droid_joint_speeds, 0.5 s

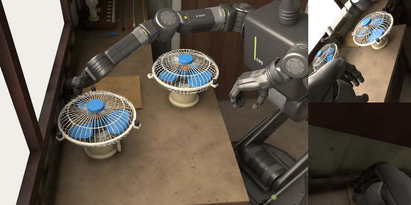R joints 108 12 -122 34 79 -65 94, 781 -275 844, 20 5 -98, 50 -87 6, 8, tips 15 34 124, 24 55 126, 6 58 125, -10 40 66, -21 40 59. L joints 101 64 -51 120 113 -86 -1, 381 198 1032, 0 0 -100, -44 90 0, 25, tips 15 -27 125, 21 -67 125, 5 -66 126, -12 -68 121, -27 -69 109. Torso joints 172. Base. Camera 997 760 1698, -37 -67 -64, -87 48 -1

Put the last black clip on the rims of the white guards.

[0.06, 0.06, 0.01, 0.12, -0.01, -0.01, 0.00, 1.00, 0.001, 0.006, -0.002, 0.000, -0.004, -0.001, 0.000, -0.002, -0.001, 0.000, 0.000, -0.010, 0.001, 0.001, -0.007, 0.00, 0.00, 0.00, 0.00, 0.00, 0.00, 0.00, 0.74, 0.000, 0.000, 0.000, 0.000, 0.000, 0.000, 0.000, 0.000, 0.000, 0.000, 0.000, 0.000, 0.000, 0.000, 0.000, 0.000, 0.000, 0.000, 0.000]
